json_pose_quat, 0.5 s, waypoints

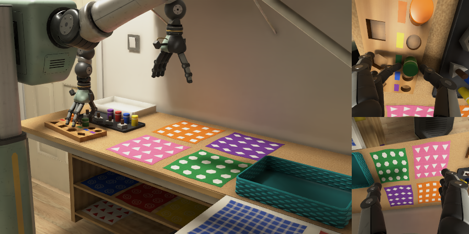R 380 -363 1111, 0 1 -100, 1 100 1, 126, tips 0 -75 145, 23 74 147, 0 74 147, -23 74 147. L 380 154 834, 0 0 -100, 100 -1 0, 39, tips 0 29 145, 23 -82 143, 0 -28 147, -23 -82 143. Base. Camera -724 -1275 1373, 75 60 -28, 64 -77 3
{"right": {"position": [0.380, -0.363, 1.111], "rotation": [0.002, -0.003, -1.000, -0.003], "gripper": 0.126, "thumb": [0.000, -0.075, 0.145], "index": [0.023, 0.074, 0.147], "middle": [0.000, 0.074, 0.147], "ring": [-0.023, 0.074, 0.147]}, "left": {"position": [0.380, 0.154, 0.834], "rotation": [0.000, 0.710, 0.704, 0.001], "gripper": 0.039, "thumb": [0.000, 0.029, 0.145], "index": [0.023, -0.082, 0.143], "middle": [0.000, -0.028, 0.147], "ring": [-0.023, -0.082, 0.143]}, "base": [0.000, 0.000, 0.000]}

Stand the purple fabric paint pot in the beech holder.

{"right": {"position": [0.380, -0.362, 1.111], "rotation": [0.001, 0.000, -1.000, 0.002]}, "left": {"position": [0.380, 0.154, 0.835], "gripper": 0.051, "thumb": [0.000, 0.036, 0.145], "index": [0.023, -0.102, 0.130], "middle": [0.000, -0.034, 0.146], "ring": [-0.023, -0.102, 0.130]}}
